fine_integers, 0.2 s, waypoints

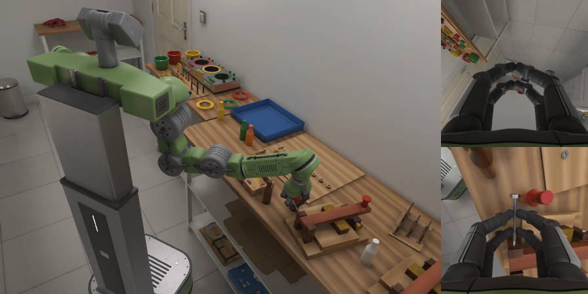R 208 -650 105, 26 5 -96, 71 -69 16, 1, tips 18 -7 146, 18 10 146, -18 8 147, -18 -9 146. L 357 548 263, 61 35 -71, -74 57 -35, 0, tips 18 8 145, 18 -5 146, -18 -6 146, -18 7 146. Base. Camera -672 -759 961, 72 35 -59, 46 -89 4
20753,-64987,10487,28052,12108,3993,100,1847,-744,14634,1842,956,14620,-1842,811,14664,-1842,-890,14636,35705,54840,26302,-11761,20432,19,0,1843,799,14549,1842,-502,14606,-1842,-623,14600,-1842,667,14595,0,0,0

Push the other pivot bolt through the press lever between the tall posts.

20620,-65037,10719,28047,12101,3981,0,1847,89,14234,1842,-158,14116,-1842,-404,14152,-1842,238,14128,35717,54859,26290,-11766,20445,27,0,1843,537,14419,1842,-108,14443,-1842,-235,14426,-1842,297,14447,2,0,2
